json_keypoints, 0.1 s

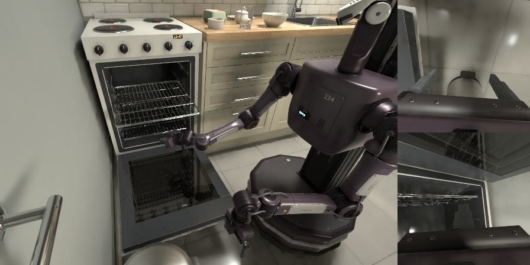R 623 -484 362, 56 -70 -46, 78 62 0, 0. L 481 146 324, 5 4 -100, -3 100 4, 110. Camera 758 446 1091, -29 -75 -59, -94 35 3
{"right": {"points": [556.6, -401.0, 416.6, 615.4, -490.7, 361.8, 631.1, -478.2, 361.8]}, "left": {"points": [475.0, 141.0, 443.3, 478.5, 210.8, 326.1, 482.7, 81.0, 321.0]}}

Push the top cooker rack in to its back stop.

{"right": {"points": [558.5, -349.1, 436.8, 616.5, -440.3, 383.8, 632.6, -427.8, 383.7]}, "left": {"points": [475.0, 141.0, 443.4, 478.6, 210.7, 326.1, 482.7, 80.8, 321.2]}}
